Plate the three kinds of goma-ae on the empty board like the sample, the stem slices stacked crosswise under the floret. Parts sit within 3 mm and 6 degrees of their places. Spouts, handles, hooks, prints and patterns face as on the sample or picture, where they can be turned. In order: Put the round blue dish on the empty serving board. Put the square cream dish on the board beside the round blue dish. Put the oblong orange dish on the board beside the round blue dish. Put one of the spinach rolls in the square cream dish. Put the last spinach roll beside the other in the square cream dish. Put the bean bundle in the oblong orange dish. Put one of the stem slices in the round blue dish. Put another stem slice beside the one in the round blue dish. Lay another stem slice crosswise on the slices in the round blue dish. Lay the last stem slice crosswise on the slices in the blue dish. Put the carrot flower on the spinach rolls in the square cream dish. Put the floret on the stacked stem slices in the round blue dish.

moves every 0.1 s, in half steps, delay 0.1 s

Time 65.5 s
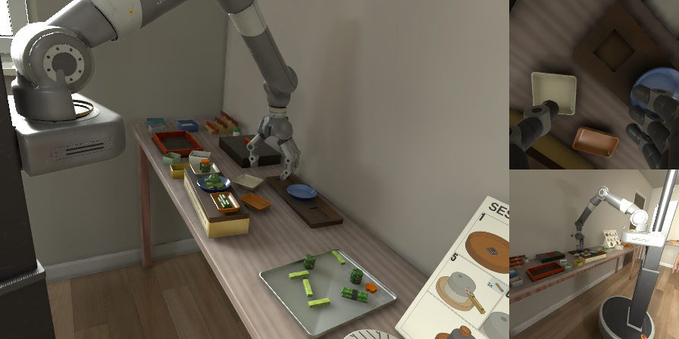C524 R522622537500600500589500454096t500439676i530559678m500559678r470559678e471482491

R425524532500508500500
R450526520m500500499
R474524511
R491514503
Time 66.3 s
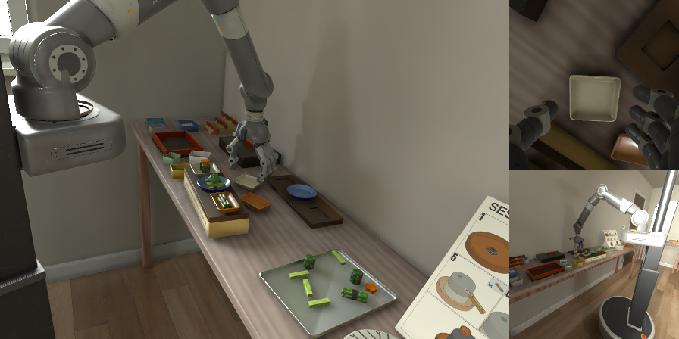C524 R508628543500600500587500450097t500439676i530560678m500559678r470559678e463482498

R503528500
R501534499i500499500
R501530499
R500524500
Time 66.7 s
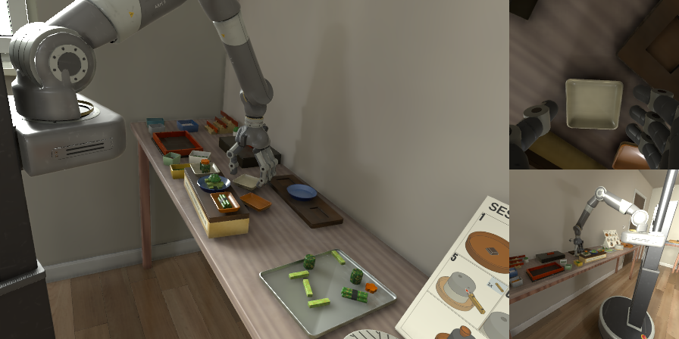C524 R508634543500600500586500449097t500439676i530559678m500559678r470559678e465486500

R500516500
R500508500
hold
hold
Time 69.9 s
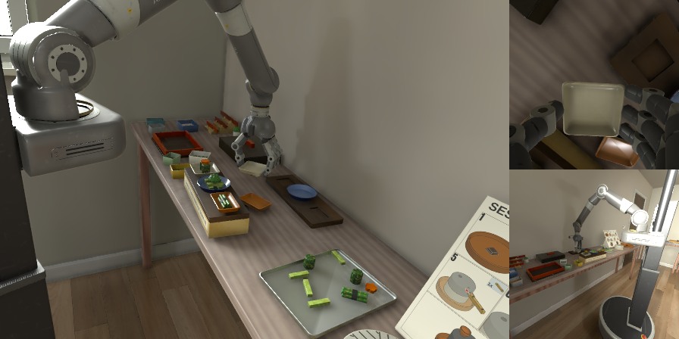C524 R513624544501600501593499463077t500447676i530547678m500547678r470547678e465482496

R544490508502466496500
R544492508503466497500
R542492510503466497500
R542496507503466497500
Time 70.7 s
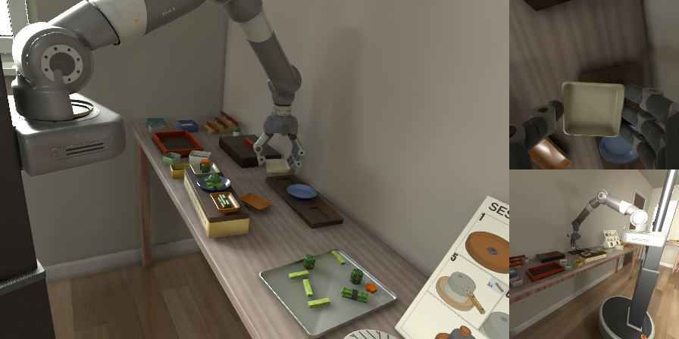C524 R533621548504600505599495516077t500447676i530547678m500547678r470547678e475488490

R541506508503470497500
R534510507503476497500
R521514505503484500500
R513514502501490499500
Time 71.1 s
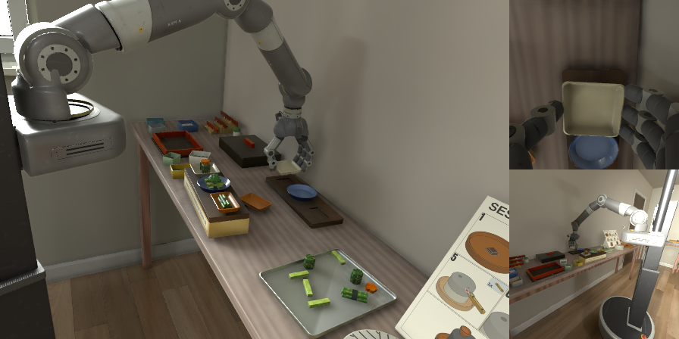C524 R541623550504600508593493536077t500447676i530547678m500547678r470547678e482495487

R503510500
hold
hold
hold
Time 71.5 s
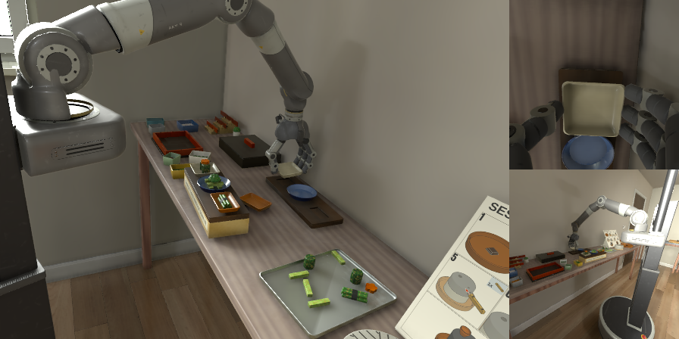C524 R541625550504600509592493539077t500447676i530547678m500547678r470547678e483498487

R501510499500500503500
R503520500500498503500
R501528499
R500526500500500500500
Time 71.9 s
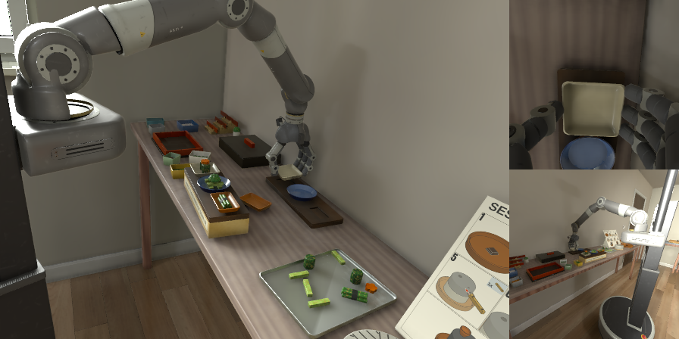C524 R542628550503600509592494540077t500447676i530547678m500547678r470547678e484500487

R499522499
R499514499
R499506496
R497502494497500500500
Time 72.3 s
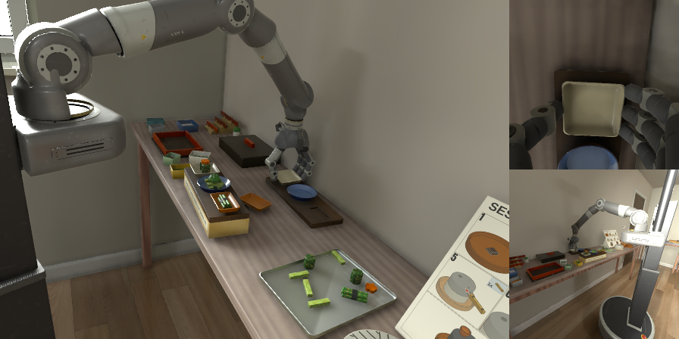C524 R542632550503600508592494539077t500447676i530547678m500547678r470547678e485503488

R500502497493500504500
R501504501490500504500
R501506504490500504500
R501504504491500503500
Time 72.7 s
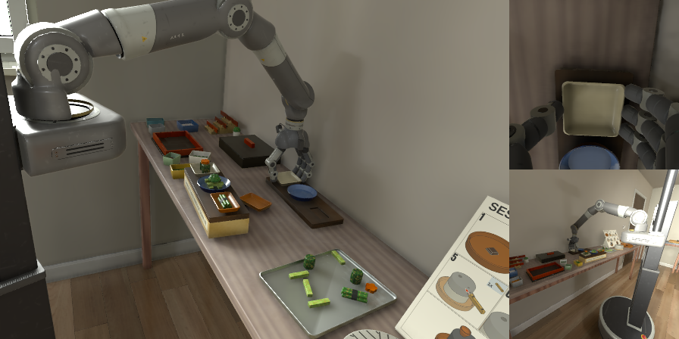C524 R542633549501600503592498539077t500447676i530547678m500547678r470547678e484506490

R500502503
hold
hold
hold
R500500500t500505500i500497500m500497500r500497500
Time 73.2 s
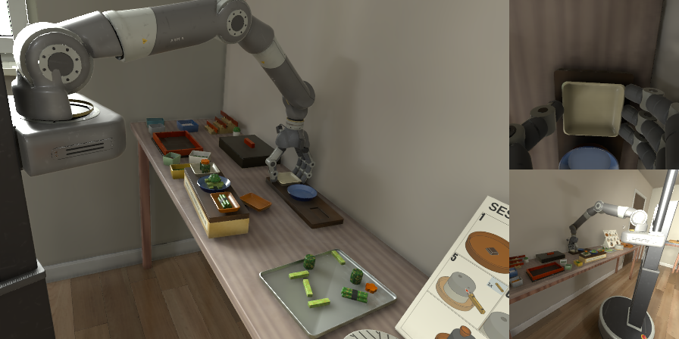C524 R542634550500600500592500539077t500447676i530547678m500547678r470547678e484509492

R501498499t500499500i500499500m500499500r500499500
Rt500498500i500502500m500502500r500502500
R500496500t500498500i500503500m500503500r500503500
R500488500t500497500i500505500m500505500r500505500
R500480500t500496500
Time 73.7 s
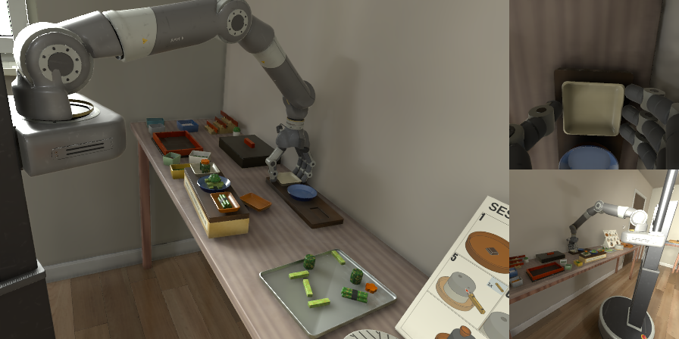C524 R542633550500600500592500539081t500445676i530549678m500549678r470549678e484509492

R500474500499500501500t500498500i500505500m500505500r500505500
R500470500
R500472500
R500476500
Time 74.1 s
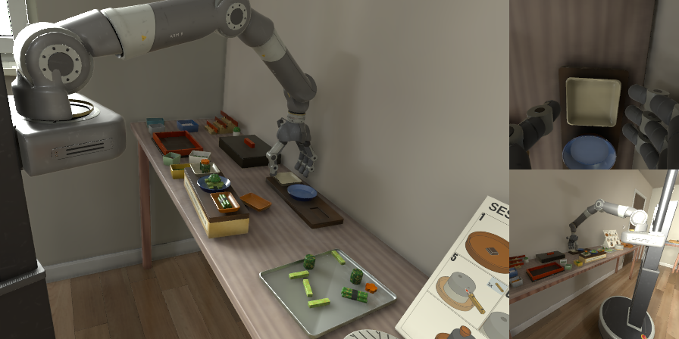C524 R542627550499600500592501539089t500442676i530554678m500554678r470554678e483505491

R500486500
hold
hold
R495490491500498500500t500504500i500496500m500496500r500496500
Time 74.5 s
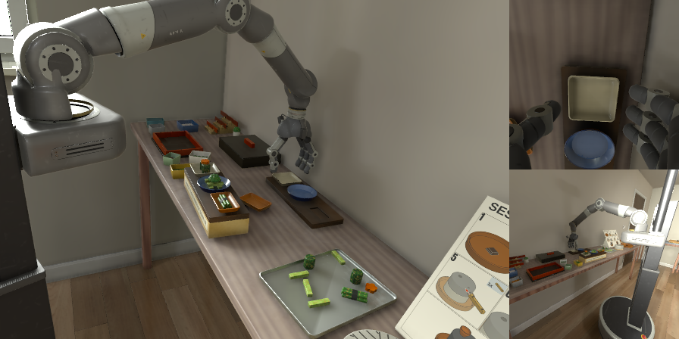C524 R542625550499600500592501539089t500442676i530555678m500555678r470554678e482503491

R487478477500494500500t500510500i500495500m500495500r500495500
R470476451501486499500t500510500m500495500r500495500
R454482428500480500500t500505500i500495500m500495500r500495500
R445490412500474500500t500504500i500495500m500495500r500495500
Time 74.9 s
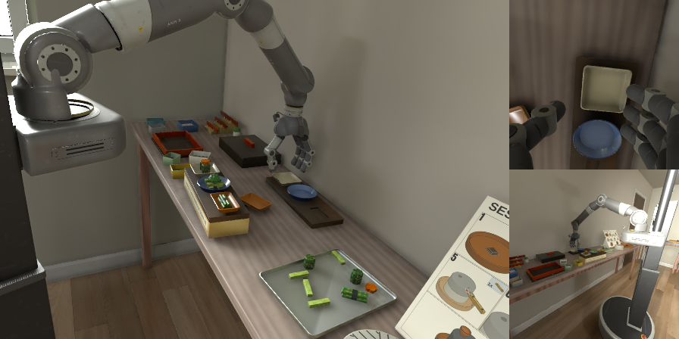C524 R537621542500600500589500546077t500450676i530550678m500550678r470550678e481495487

R442498406500472500500t500501500i500499500m500499500r500499500
R442508406499472501500t500504500i500499500m500499500r500499500
R442514409499472501500t500501500i500498500m500498500r500498500
R449520416499476501500t500503500e500470453
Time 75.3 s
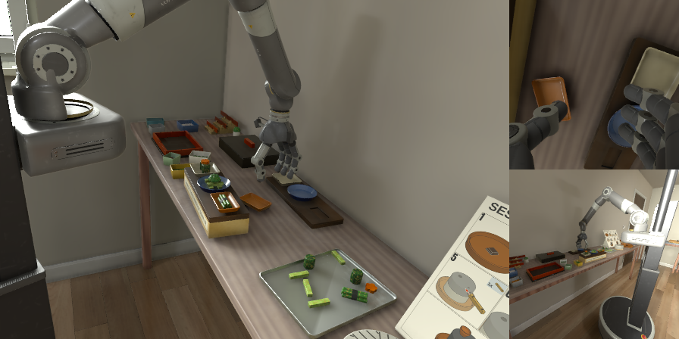C524 R525621522501600500577499564072t500452676i530548678m500548678r470547678e479479476

R457524428499480501500t500500499
R472526452499486501500t500500499
R485524478t500499500i500499500
R493516493499498501500
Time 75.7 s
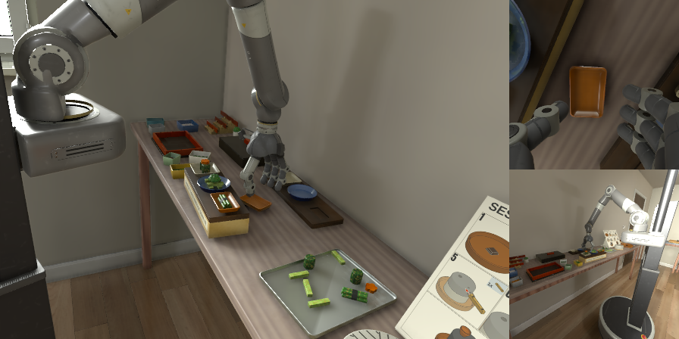C524 R517627509501600500568499574069t500453675i530546678m500546678r470546678e479475469

hold
hold
hold
R497502500500502500500
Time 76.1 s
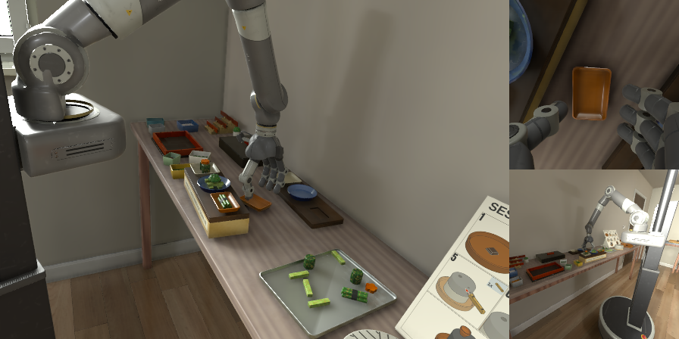C524 R516628508500600500567500574070t500452676i530545678m500546678r470546678e480476469

R493508498
R494520497501502501500
R499530499
R501532499
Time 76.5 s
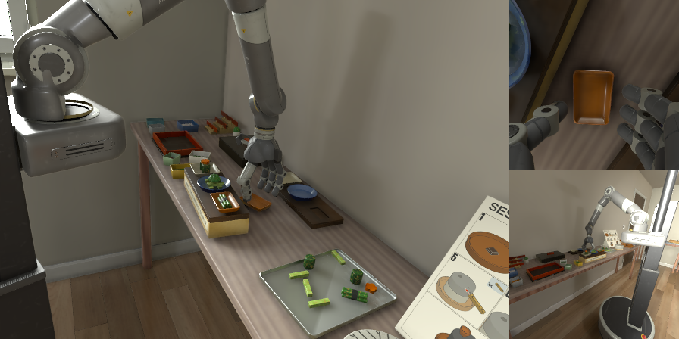C524 R515631508500600500568500573070t500452676i530545678m500546678r470546678e480477469

R501526501
R500518500
R500512500
hold
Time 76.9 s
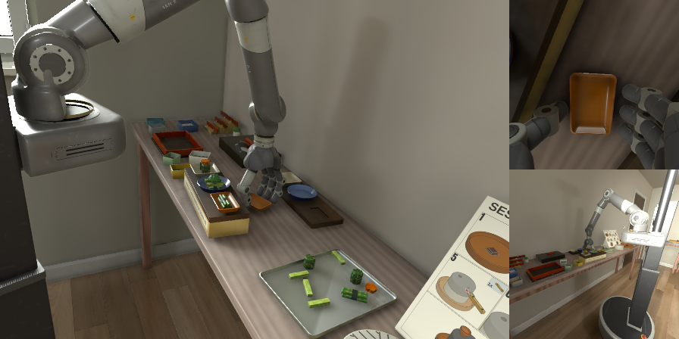C524 R515636508499600500568500573070t500452676i530545678m500546678r470546678e483481471

hold
hold
Rt500504500i500496500m500496500r500496500
Rt500505500i500495500m500495500r500495500
Rt500505500i500495500m500495500r500495500
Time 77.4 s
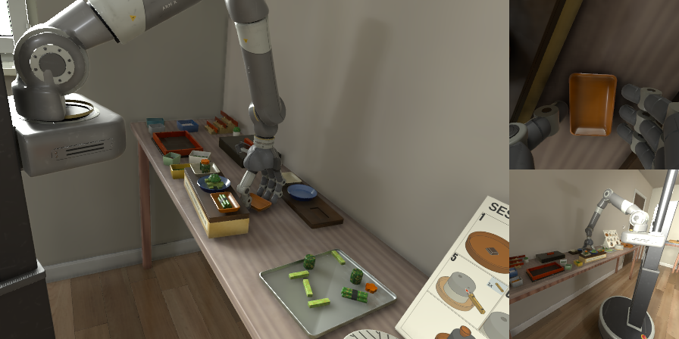C524 R515637508499600501568500573068t500453676i530544678m500544678r470544678e483482471

Rt500505500i500495500m500495500r500495500
Rt500505500i500495500m500495500r500495500
Rt500505500i500495500m500495500r500495500
Rt500500499i500495500m500495500r500499500
Rt500504500i500499500m500499500r500499500
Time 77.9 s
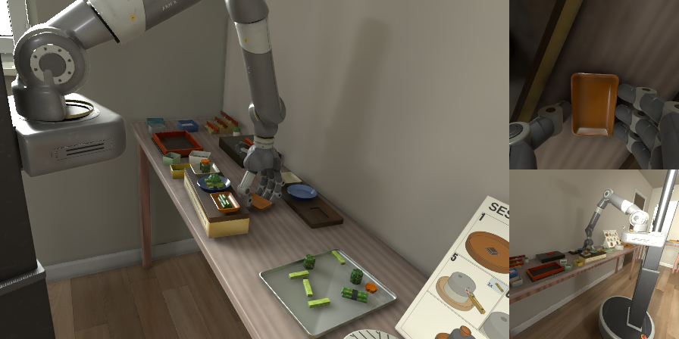C524 R515637508499600501568500573057t500458676i530538678m500538678r470538678e483482471

Rt500508498i500498499m500498499r500497499
Rt500512498i500497499m500497499r500495499
Ri500496499
R500494500i500495499m500495499
R500486500i500494499
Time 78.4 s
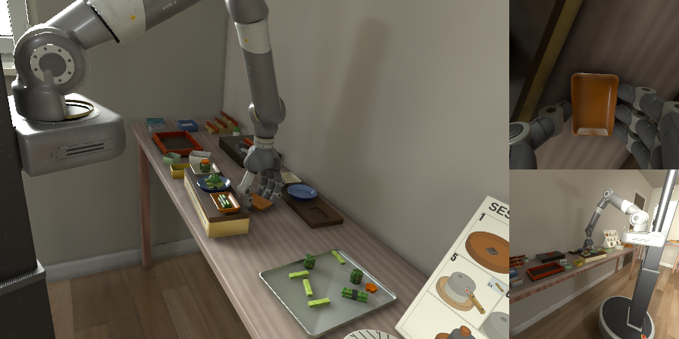C524 R515637508499600500568500573056t500459676i530538678m500538678r470538678e483482471

R500478500
R500472500
R500466500
R500466500
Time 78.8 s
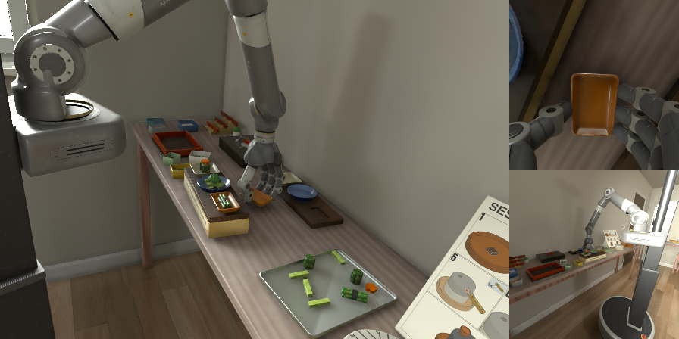C524 R515631508500600501568500573056t500459676i530538678m500538678r470538678e481478470

R500478500
hold
R500500500
hold
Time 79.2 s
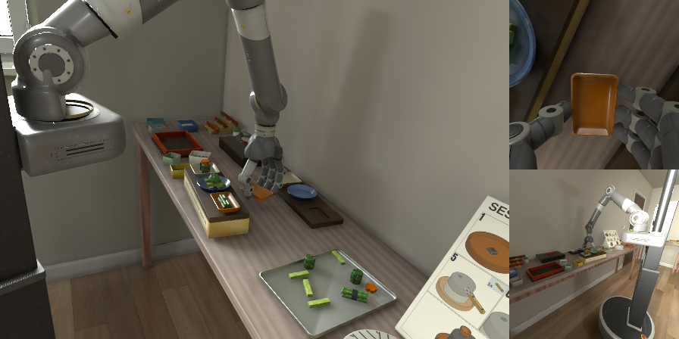C524 R515628508500600501568500573056t500459676i530538678m500538678r470538678e480475468

R501498499
R510488499500502500500
R524476497499506501500
R551470490498514504500
R581472484497520506500
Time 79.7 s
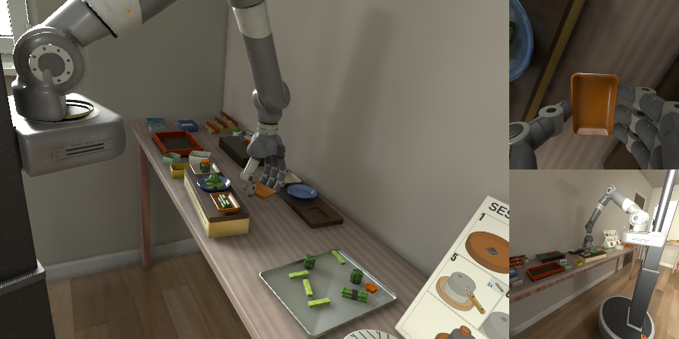C524 R518625508499600500570501572056t500459676i530538678m500538678r470538678e479475467

R601480479498526507500
R608488478498528507500
R608494478498528507500
R607498479498528507500
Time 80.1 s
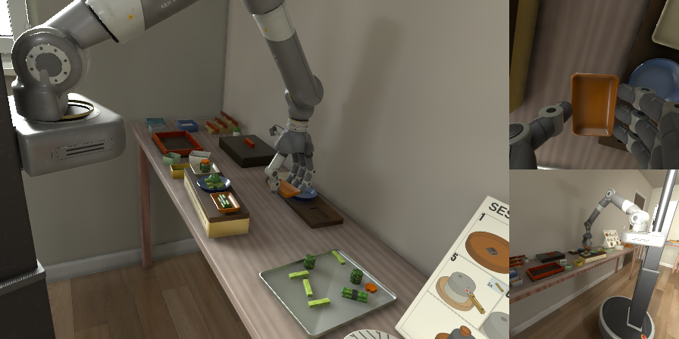C524 R538621503494600499581506558056t500459676i530538678m500538678r470538678e486481463

R598508482500524506500
R585516483500520503500
R558520489500514503500
R531518495
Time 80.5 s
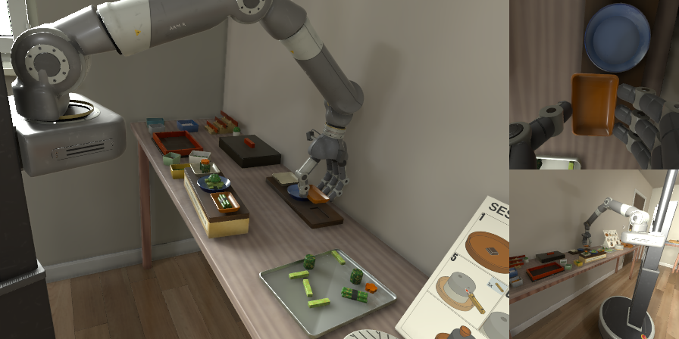C524 R559622499488599500590511541056t500459676i530538678m500538678r470538678e495498462

R510512499
R503502500500502497500
hold
hold
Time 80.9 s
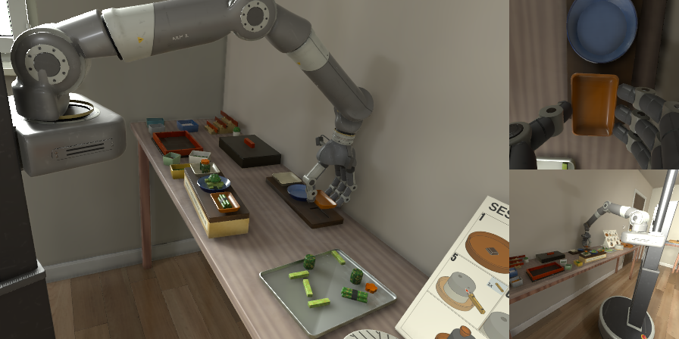C524 R563625499488599500592511539056t500459676i530538678m500538678r470538678e497503462

R500510500500498500500
R501522499
R500530497500498500500
R499528499
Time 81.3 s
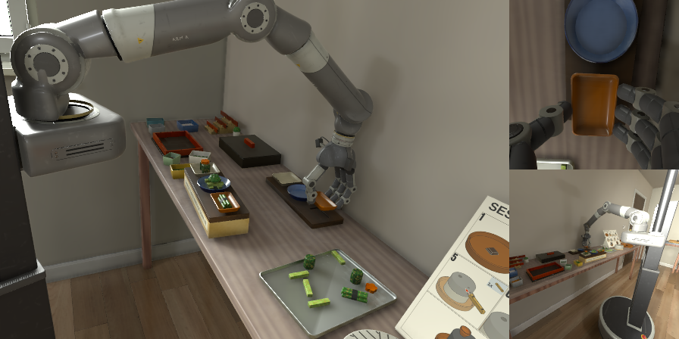C524 R564627498488599500591511539056t500459676i530538678m500538678r470538678e497505463

R500520500501500499500
R501514501
R504508499
R507504496500500497500
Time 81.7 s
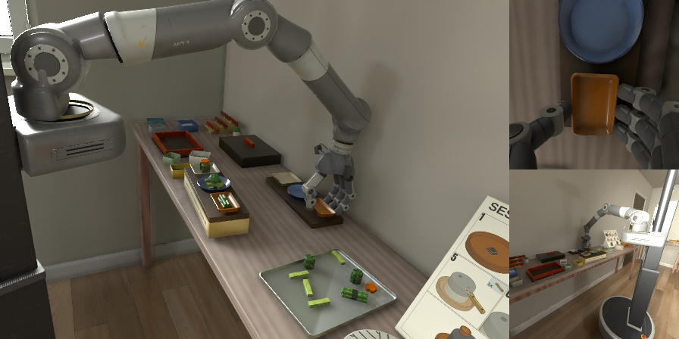C524 R564632498488599500591511539056t500459676i530538678m500538678r470538678e498508463

R503502497499500490500
R496502498499500484500
R493502501499500484500
R493502501500500489500
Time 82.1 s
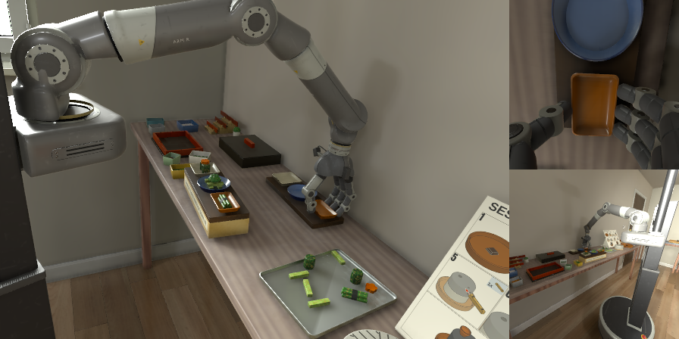C524 R564633498494600500592505539056t500459676i530538678m500538678r470538678e497505463

R496502501502500493500
R499500499500500497500
hold
hold
